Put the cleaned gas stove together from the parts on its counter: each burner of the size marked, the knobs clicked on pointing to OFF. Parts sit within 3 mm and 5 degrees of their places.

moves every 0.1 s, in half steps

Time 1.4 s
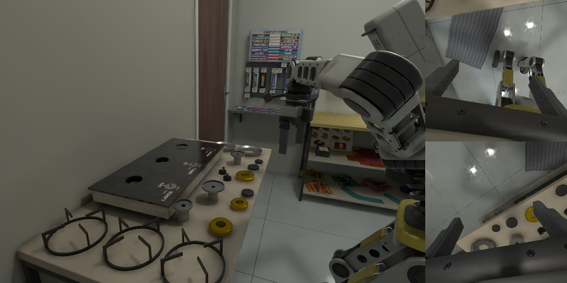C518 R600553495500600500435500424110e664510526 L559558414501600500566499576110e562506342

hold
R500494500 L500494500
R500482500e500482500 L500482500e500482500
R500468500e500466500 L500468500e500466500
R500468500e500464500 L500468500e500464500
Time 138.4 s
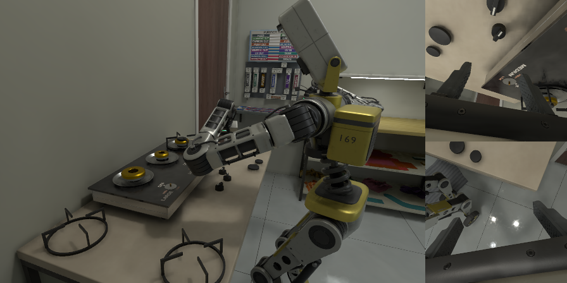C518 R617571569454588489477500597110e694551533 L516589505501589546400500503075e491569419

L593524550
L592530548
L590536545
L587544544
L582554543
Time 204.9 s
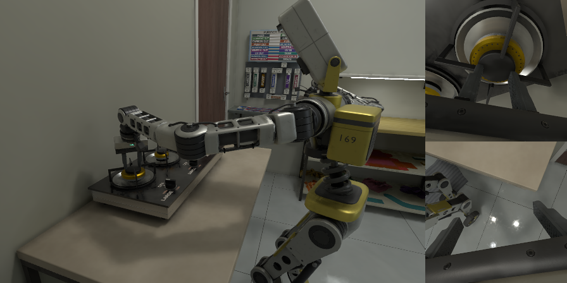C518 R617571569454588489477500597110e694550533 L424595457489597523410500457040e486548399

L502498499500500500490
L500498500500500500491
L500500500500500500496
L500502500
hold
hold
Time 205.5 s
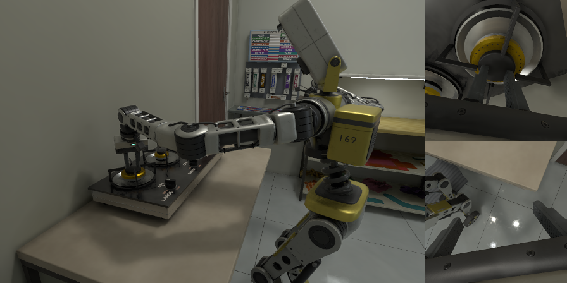C518 R617571569454588489477500597110e694550533 L424595457489597523410500457026e486548398

hold
L500486500
L503472498500498500500
L515464493499492498500
L529466489496482498500
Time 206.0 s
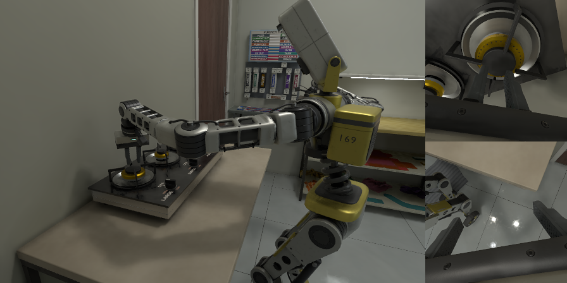C518 R617571569454588489477500597110e694550533 L426589456489597522412500453026e486546397

L549474481492466495500
L566482473490452492508e512488452
L578492467488444489500e516490450
L589502465489440486500e516496454
L592512466490436485500e517498456
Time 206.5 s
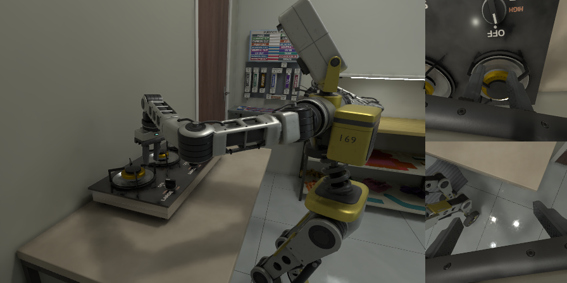C518 R617571569454588489477500597110e694550533 L447586448490599507444501417034e489544385

L588522468490438485500
L574532475493446485500
L555538482497456488500
L533542489499472491500
L516540495498486494500
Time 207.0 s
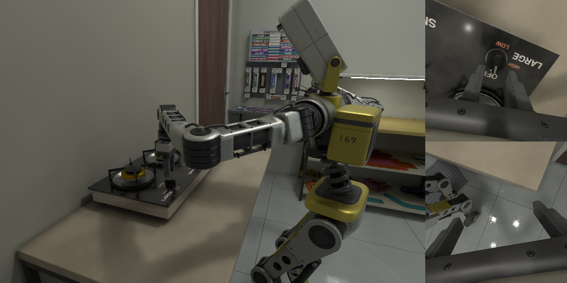C518 R617571569454588489477500597110e694551533 L462595442499600501482500402034e493545377

L506524498
hold
L500500500500500500500
hold
L500502500
L500512500
L500522500
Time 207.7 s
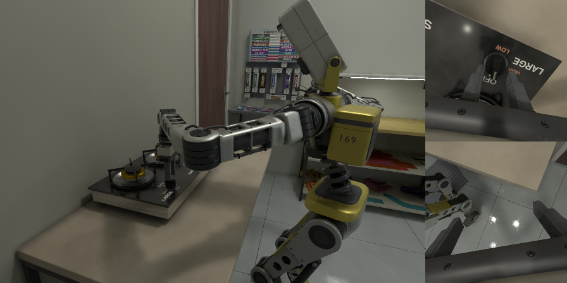C518 R617571569454588489477500597110e694551533 L463599442500600500483500401034e493546377

L498522501
L500520500
L500514500
L500508500
L500504500
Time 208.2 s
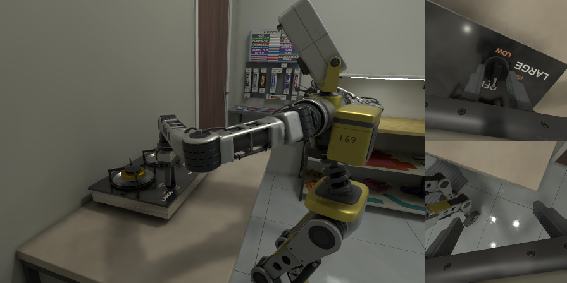C518 R617571569454588489477500597110e694551533 L462603442500600500483500401034e493547377

hold
L500500500500500500466
hold
hold
hold
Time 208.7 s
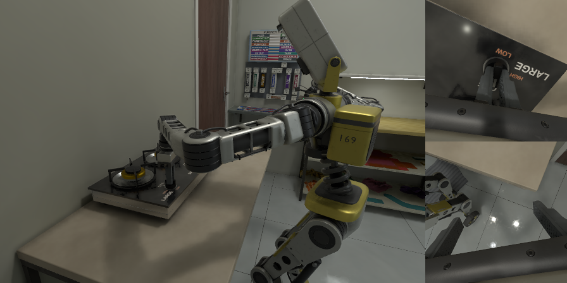C518 R617571569454588489477500597110e694551533 L462603442500600500483500401011e493547377

hold
hold
L500500500500506500500
L500500500500512500500
L500500500500516500500
L500500500500518500500
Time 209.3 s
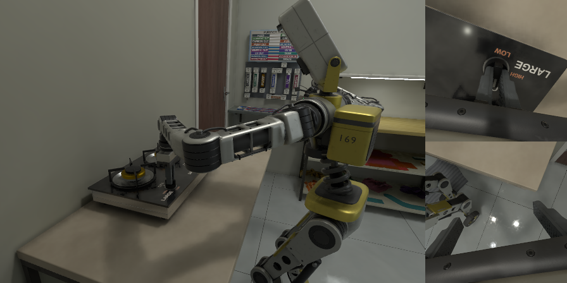C518 R617571569454588489477500597110e694551533 L462603442500600500476500403011e493547377

L500500500500496500500
hold
L500500500500496500500
hold
hold
L500500500500504500500
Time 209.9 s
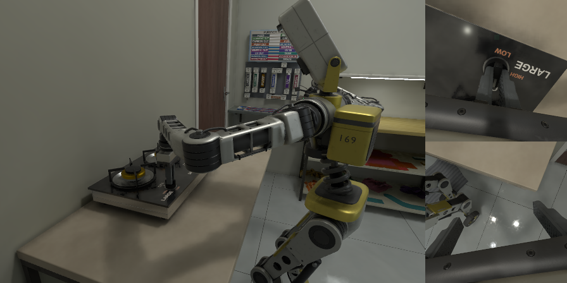C518 R617571569454588489477500597110e694551533 L462603442500600500478500402011e493547377

L500500500500510500500
L500500500500512500500
L500500500500512500500
L500500500500512500500
L500500500500512500500
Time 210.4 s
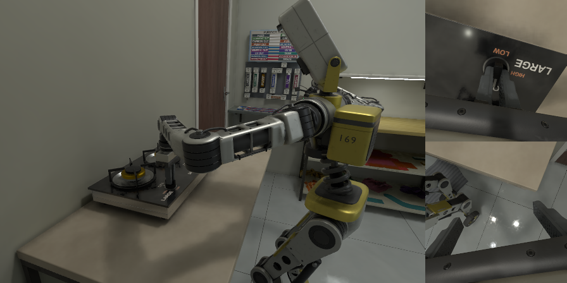C518 R617571569454588489477500597110e694551533 L462603442500600500469500405011e493547377

L500500500500510500500
hold
hold
L500500500500500500515
hold
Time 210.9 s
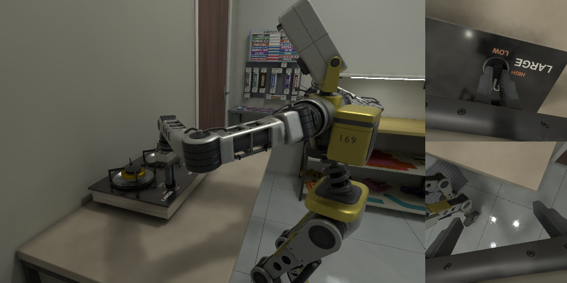C518 R617571569454588489477500597110e694551533 L462603442500600500466500406012e493547377

hold
hold
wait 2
L500482500
L500464507
L499452536
